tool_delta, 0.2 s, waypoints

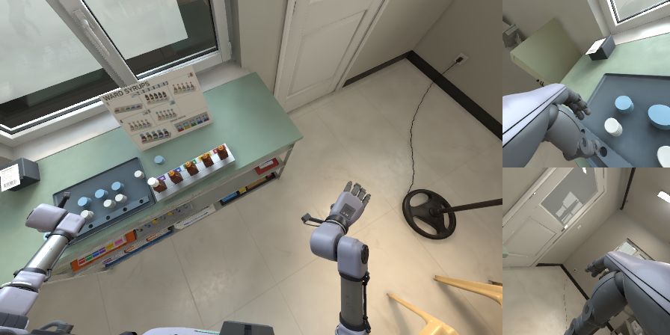R 325 671 142, 42 85 33, 49 -52 70, 96, tips 15 -12 123, 26 105 124, 5 106 125, -16 106 122, -40 102 103. L -742 807 88, 0 100 0, 100 0 -3, 46, tips 15 -16 125, 23 -78 126, 5 -78 125, -11 -40 66, -27 -38 59. Base. Camera 916, 0 93 36, 100 0 0

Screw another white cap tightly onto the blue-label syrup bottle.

R500500501501500500500t500500500 L525490543500500500501t500500500i500500500m500500500r500500500l500500499 B500500500
